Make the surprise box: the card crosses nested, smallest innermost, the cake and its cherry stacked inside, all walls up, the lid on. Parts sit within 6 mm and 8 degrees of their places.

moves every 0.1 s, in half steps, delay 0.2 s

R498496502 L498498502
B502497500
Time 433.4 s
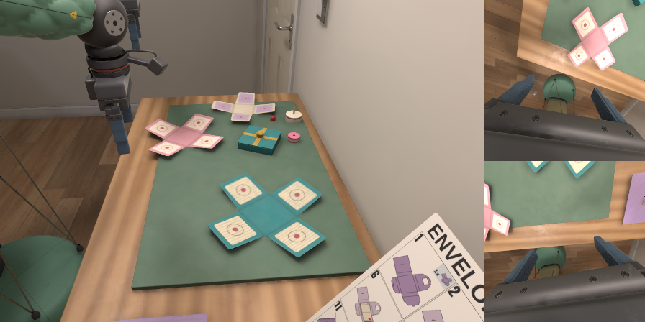C536 R440588391500600500520500402110e359492302 L419576504500600500520500402110e367550615

B508490500
R498498500 L498498500 B515480500
B522470500
B527463500
B531459500
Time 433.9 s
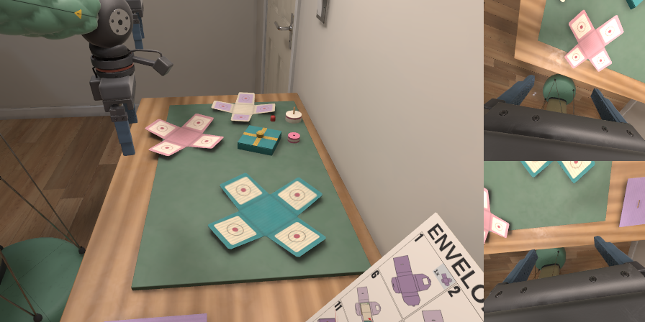C536 R444587388500600500520500402110e363492299 L424576501500600500520500402110e371551611

B530459500
B529461500
B524467500
B518475500
B511485500
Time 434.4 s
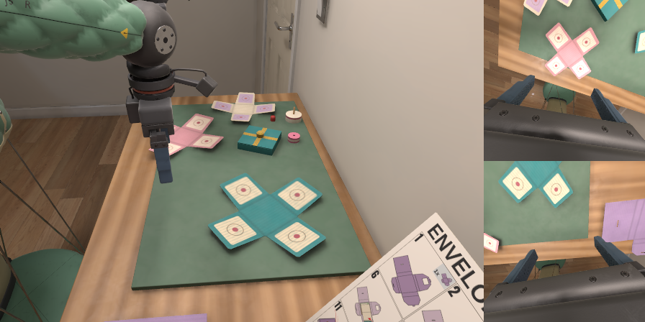C536 R464588370500600500520500402110e382492282 L444576483500600501521501402110e389550595

hold
hold
hold
hold
hold
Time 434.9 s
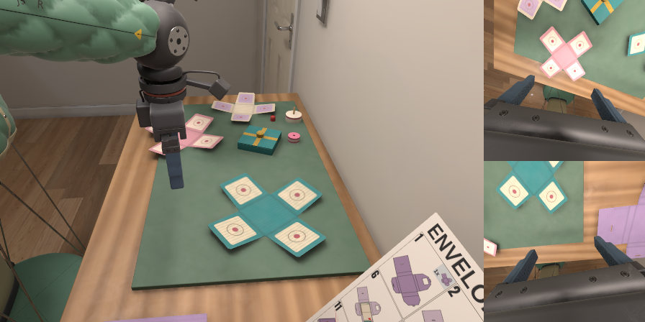C536 R468587367500600500521500402110e388492277 L447576480500600500521500402110e395550590

hold
hold
hold
hold
hold
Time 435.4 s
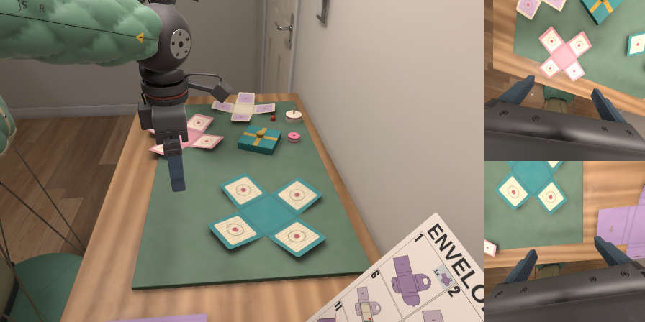C536 R469588366500600500520500402110e388492276 L448576479500600500520500402110e395550589

L494514494500492500485e502492498
L492536484498480502500e502484496
L486566472496462504500e508506492
L479590462494450506500e514538490
L477610454492442508500e520556484
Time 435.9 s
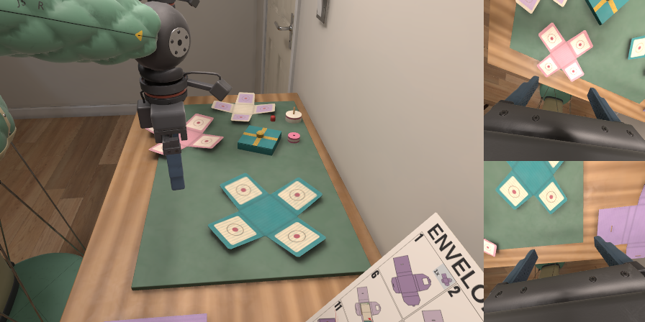C536 R468588366500600500520500402110e388492276 L447583476499600499534500406095e395549589

L477616452492438508500e520566484
L477614452494436508500
L475614452494438508500
L479604458494446506500
L483592468494458504500
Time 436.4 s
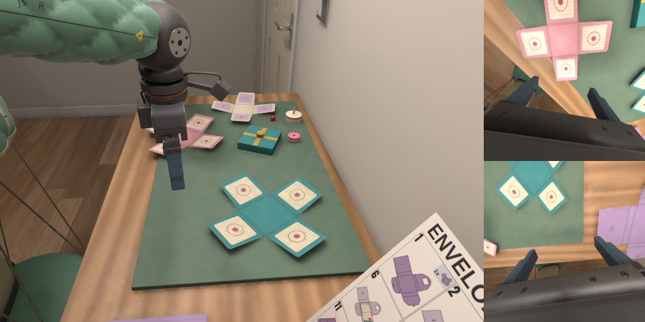C536 R468588366500600500520500402110e388492277 L441613464494599491578500437095e399564586

L490574482496476502500
L496550494498492500500
L498524500e502512496
L496508502
hold
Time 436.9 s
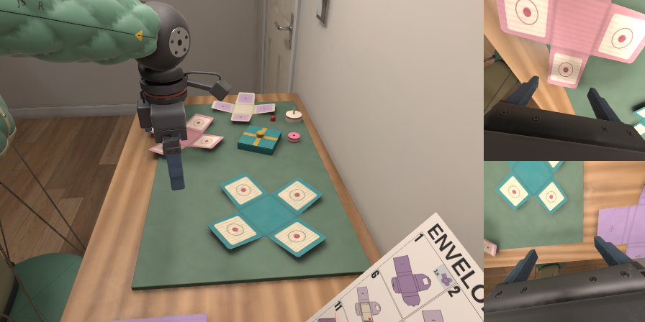C536 R468588366500600500520500402110e388492277 L440630459493599488589500454095e400574584

hold
hold
hold
L498496502
L496494502
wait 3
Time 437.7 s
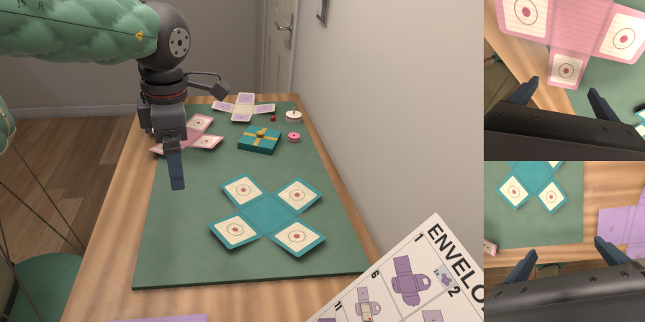C536 R468588366500600500520500402110e388492277 L439630459494599488589500454095e399574584

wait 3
L498512502
L500530502
L500546502500498500500
L500550502
L498542500
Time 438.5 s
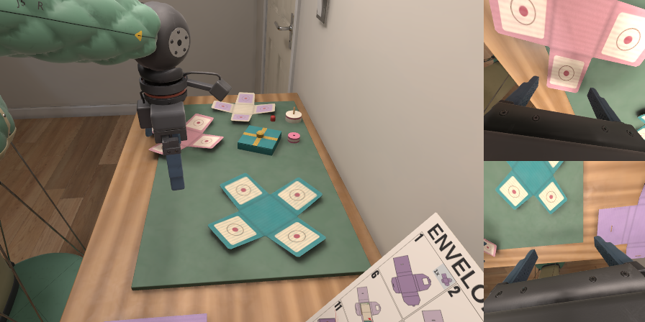C536 R468588366500600500520500402110e388492277 L440635459494599488589500454095e399577584

L498528500
L498512502
hold
L498498502
L498498500500500500481
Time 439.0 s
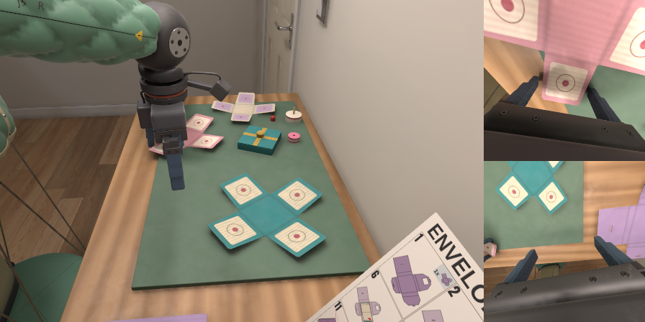C536 R468588366500600500520500402110e388492277 L440642459494599488589500454095e399581584

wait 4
L498496502500500500496
hold
hold
L498496500
L498480500
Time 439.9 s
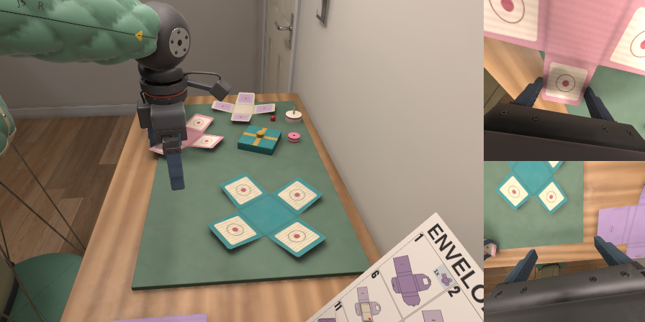C536 R468588366500600500520500402110e388492277 L440642459493599488589500454079e399581584

L498460502
L498432502
L498416502
L496422500e508462498
L496444500e506468500
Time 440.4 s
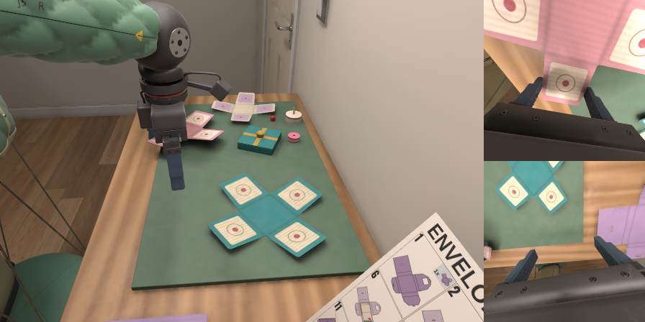C536 R468588366500600500520500402110e388492277 L440631459494599488589500454079e399575584

L498470500e506484496
L498488502
hold
hold
hold
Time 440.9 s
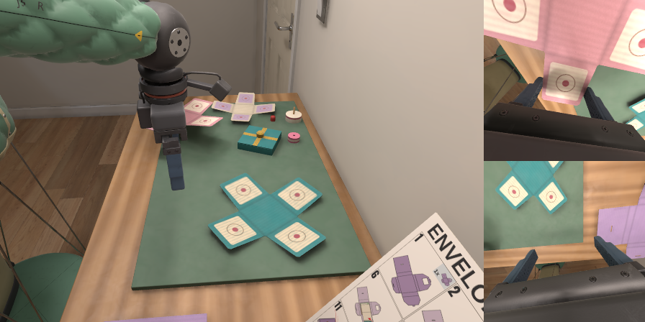C536 R468588366500600500520500402110e388492277 L440623459493599488589500454079e400570584

hold
L508496486500502500500
L519496468500506500500
L535496443498510500500
L549496425498512500500
L557494413498514500500
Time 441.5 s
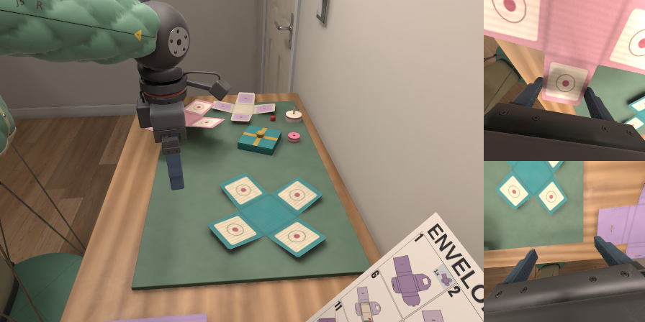C536 R468588366500600500520500402110e388492276 L441623456493599488588501453079e403570581

L559494409498514500500
L557492411498514500500
L559492409498514500500
L559492409498514498500
L559494409498514498500
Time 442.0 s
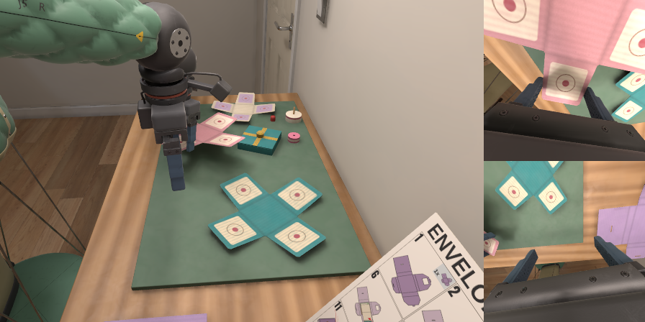C536 R469588366500600500520500402110e388492277 L456623435490599488582501442079e417572560

L559494409498514500500e542500391
L559494409498514500500e538498389
L559494409498514500500e534498385
L559494411498516500500
L559492411498516498500
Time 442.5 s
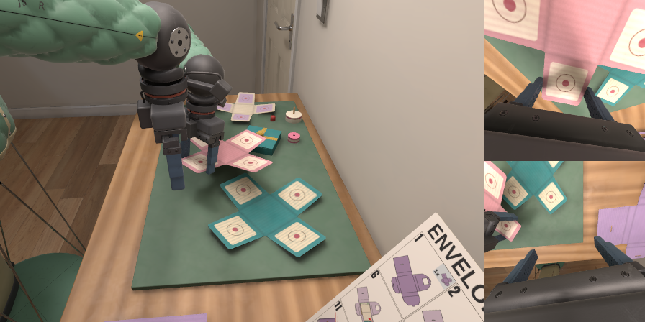C536 R468588366500600500520500402110e388492277 L473622408487598488573501431079e430570528

L559494411496514498500
L557494413496514500500
L553498419498512500500
L537516441500508498500
L521532468500504498500
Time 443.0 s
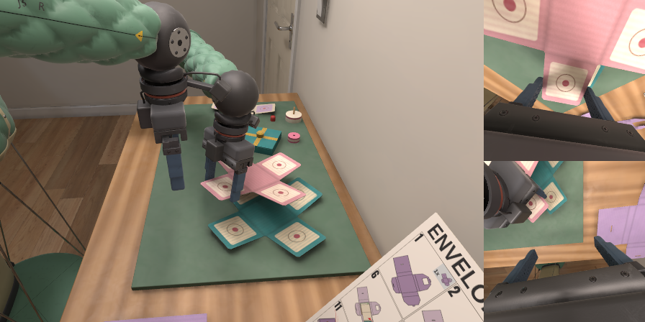C536 R468588366500600500520500402110e388492277 L489621385484598488563500422079e435569499

L508540492498502498500
L502536502
L498522504
hold
hold
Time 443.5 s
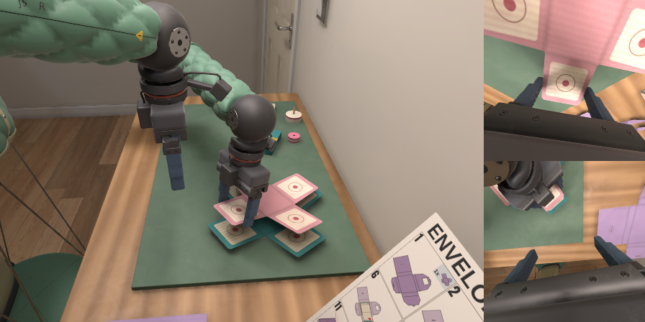C536 R468588366500600500520500402110e388491277 L493629378484598488560500420079e435573493

hold
hold
hold
hold
L496508502
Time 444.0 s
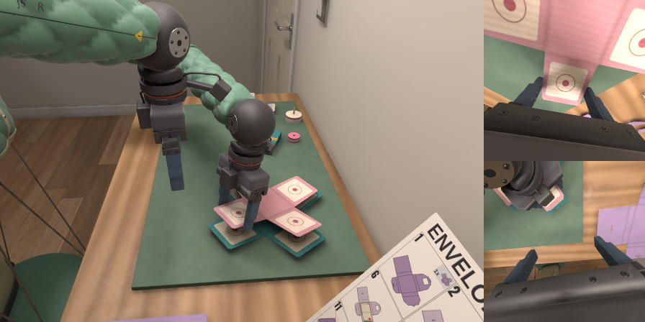C536 R468588366500600500520500402110e388492277 L493630378485598488560500420079e435574493

L496520502
L498530504502500500500
L498530504
L498530502
L498524502
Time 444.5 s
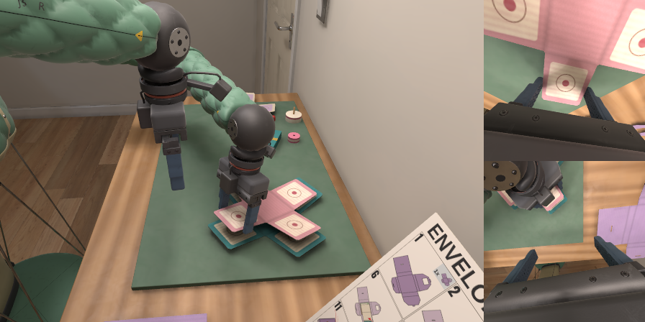C536 R468588366500600500520500402110e388492277 L493634378485598488560500420079e434575493

L498518502
L496512502
hold
L498498500500500498510
L498496500500500500507
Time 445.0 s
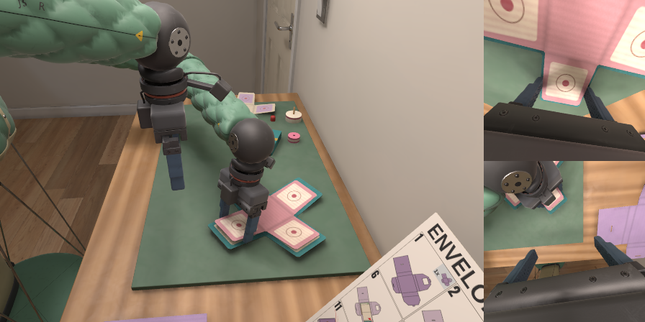C536 R468588366500600500520500402110e388491277 L493641378484598489560500420079e434579492

hold
hold
L498496502
hold
hold
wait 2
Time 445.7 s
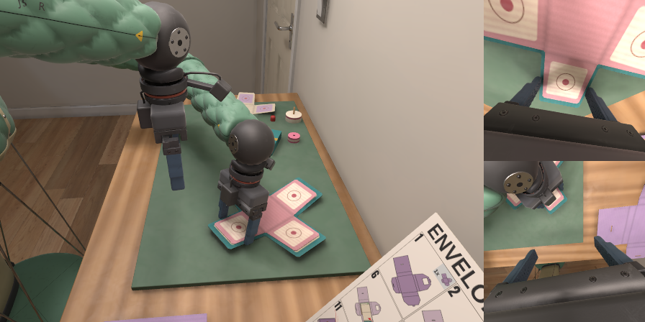C536 R468588366500600500520500402110e388491277 L493641378484598489560500420086e434579492

hold
L498480502
L498458504
L498424510
L496406524500500498496
L497422562500490498500
L500452600500480500500
L502482626500476500500
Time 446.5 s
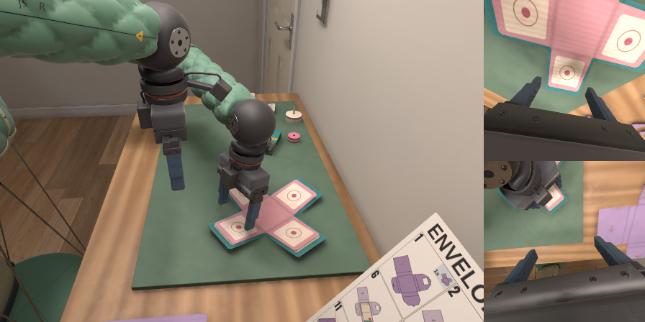C536 R468588366500600500520500402110e388491277 L493629380485598489560500420086e435572495

L502492626502478500500
L502498628502478500500
L500498624502478500500
L500498626502476500500
L500496628502476500500
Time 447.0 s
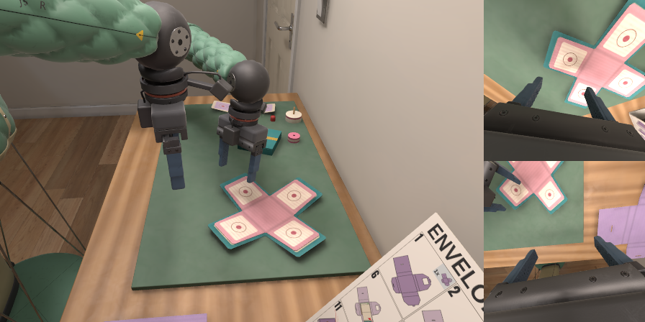C536 R468588366500600500520500402110e388492277 L494623413488598487575500434082e430570529

L502496630500476500500
L502498626500478500500
L502498630502478500500
L500498626502478500500
L500496626502478500500
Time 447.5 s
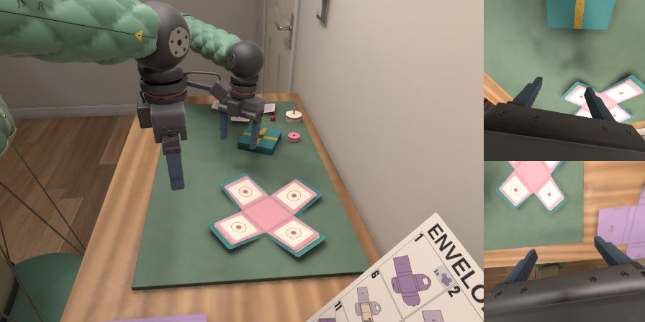C536 R468588366500600500520500402110e388492277 L495623442492599485587500450082e422570551

L500498626502478500500
L502496630502476500500
L502498630502476500500
L500498630502476498500
L500500624502478498500
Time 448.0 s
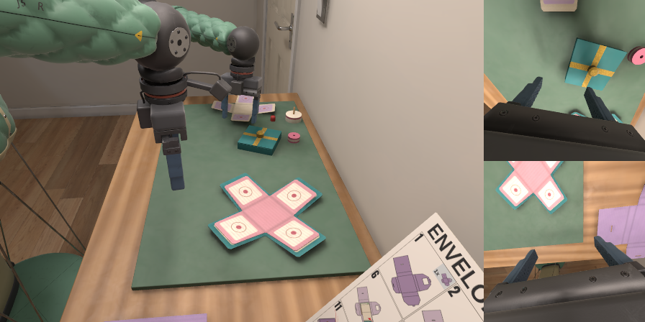C536 R468588366500600500520500402110e388492276 L496623474495599485595500468082e409569573

L500506612502480500500
L499516590502484500500e469506533
L499530556500490500500e486510514
L500534522e500518498
L498524502
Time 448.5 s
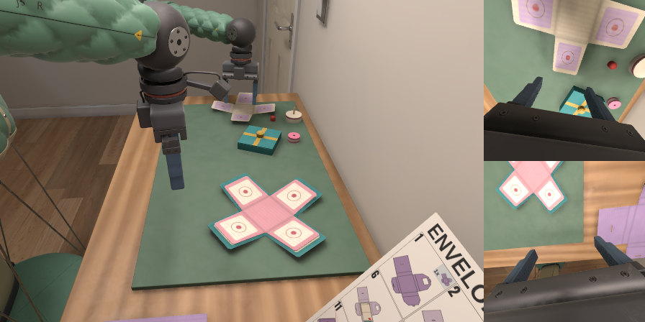C536 R468588366500600500520500402110e388492276 L496625505498599486599500488082e395570589

L498506500
hold
hold
hold
hold
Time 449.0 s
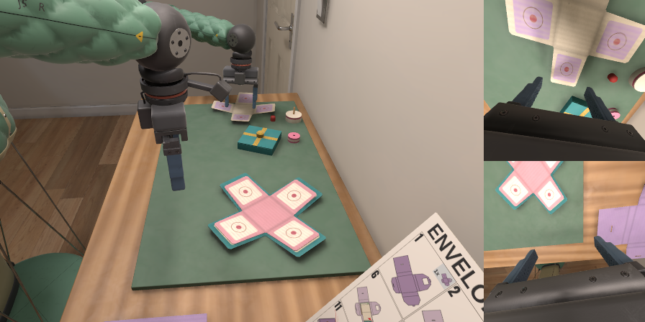C536 R468588366500600500520500402110e388492276 L496630507498599486599500488082e395571589

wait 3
L498512500
L498530500
L498546500502502500500
L500548502
L500542500
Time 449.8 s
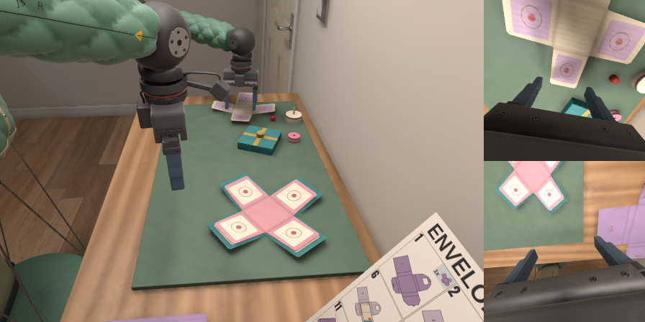C536 R468588366500600500520500402110e388492276 L496634506498599486599500488082e395574589

L498530500
L496514500
hold
hold
L498496502500500500482
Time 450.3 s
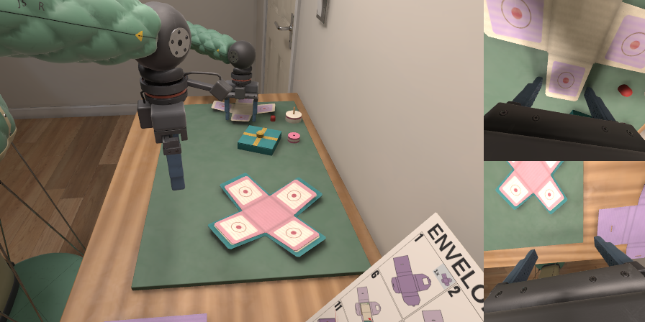C536 R468588366500600500520500402110e388492276 L497642506498599487599500487082e395577588

hold
hold
hold
hold
hold
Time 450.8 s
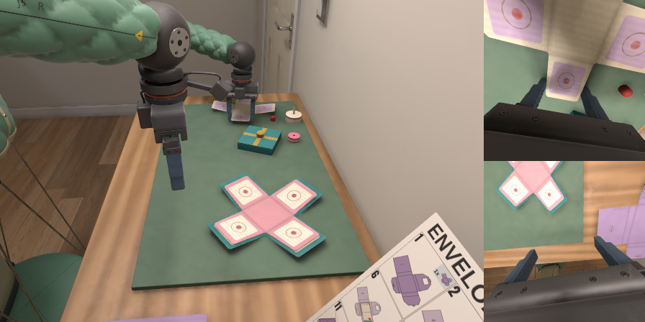C536 R468588366500600500520500402110e388492276 L497642506498599487599500487066e395577588

L498498500498500498496
hold
L498494502500500500500
L498480502
L498460502
L498432502
L498414502
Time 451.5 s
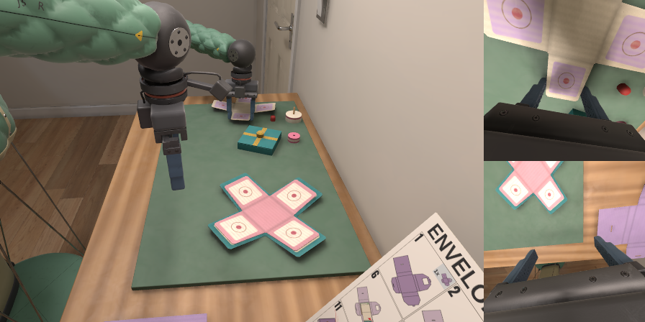C536 R468588366500600500520500402110e388492276 L497639506498599487599500487066e395576588

L498418500
L496444500
L498470502
hold
hold
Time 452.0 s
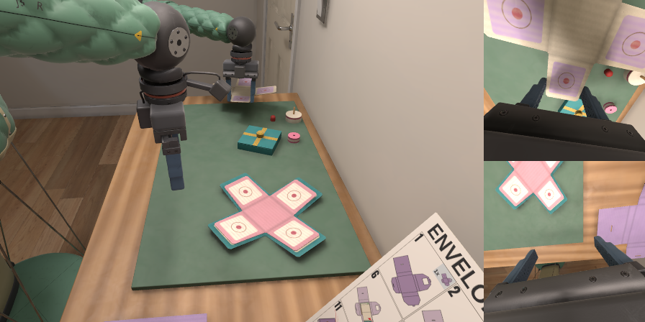C536 R468588366500600500520500402110e388492276 L497624506498599487599500487066e395570589

L496498500
L496496496
L496496482500502500500
L497496460500508500500
L497496430498514500500e537502459
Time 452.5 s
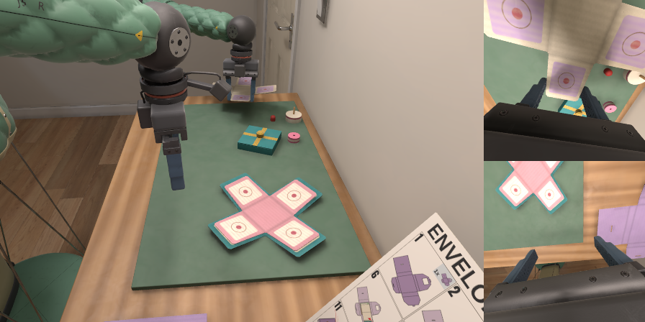C536 R468588366500600500520500402110e388492276 L497623505498599487599500487066e396569589

L496496404498518500500
L494494390498520500500
L494494386498520500500
L494494384498522500500
L494494386498522500500
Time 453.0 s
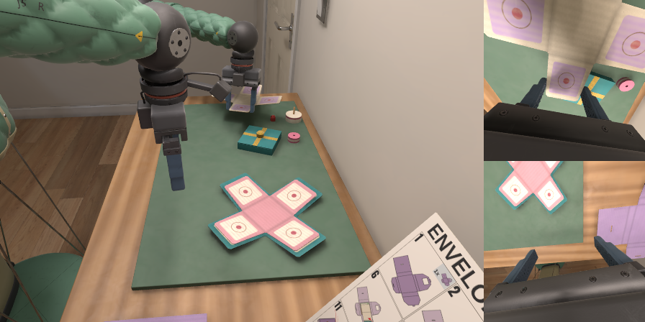C536 R469588366500600500520500402110e388492276 L496623481496599486596500472066e407569576

L496494388498520500500
L496494388498520500500
L494494386498520500500
L494494386498522500500
L496494388498522502500e544502403
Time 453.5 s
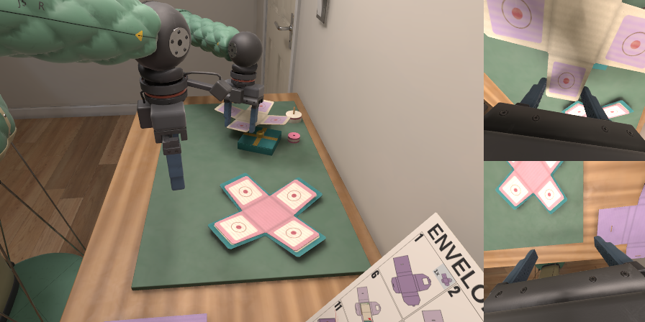C536 R468588366500600500520500402110e388492277 L496622454493599486590500456066e417570561

L494494384498522502500
L494494388498520500500
L494494386498520500500
L496494386498522500500
L496494386498522500500
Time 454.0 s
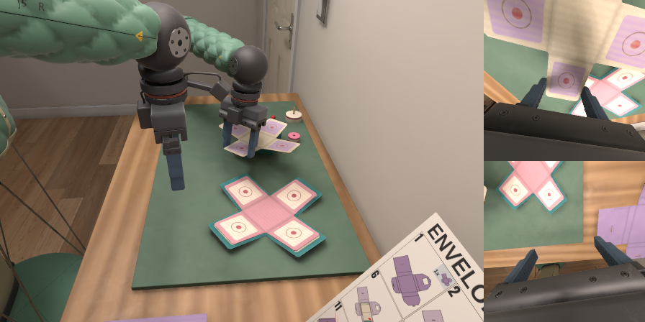C536 R468588366500600500520500402110e388492277 L495622421488598486579501438066e429570533

L494494388498520500500
L494494386496520500500
L494494390496520498500
L494496396498520498500
L495512420500516500500
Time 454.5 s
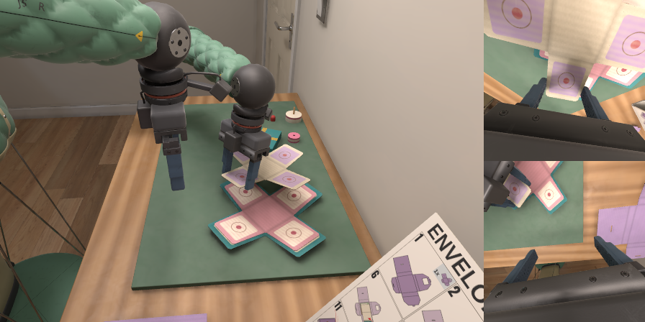C536 R468588366500600500520500402110e388492277 L495621395485598487567500426066e434569511

L495530448498510500500
L498540480
L498536498
L498522502500500500500
hold
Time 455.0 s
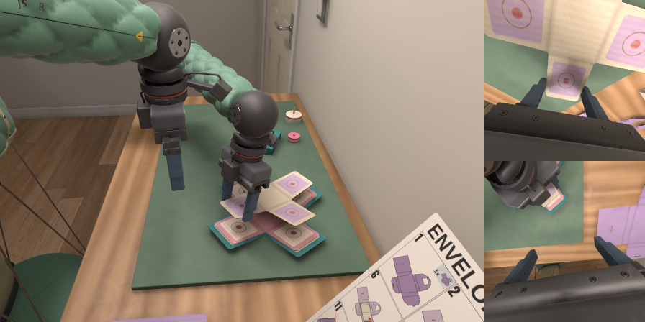C536 R468588366500600500520500402110e388491277 L494628379484598488559500419066e435572494

hold
hold
hold
hold
hold
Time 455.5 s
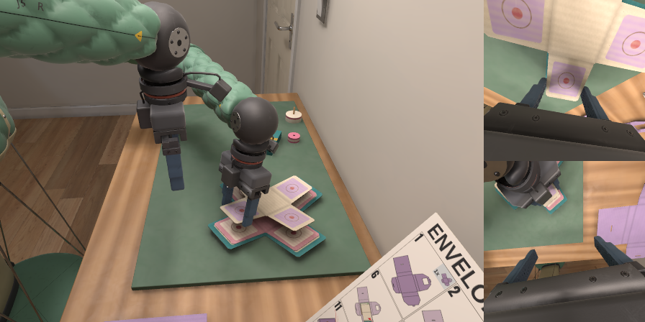C536 R468588366500600500520500402110e388492277 L494630379484598488559500419066e435574493

hold
L498508502
L500520502502500498500
L500528502
L498528502
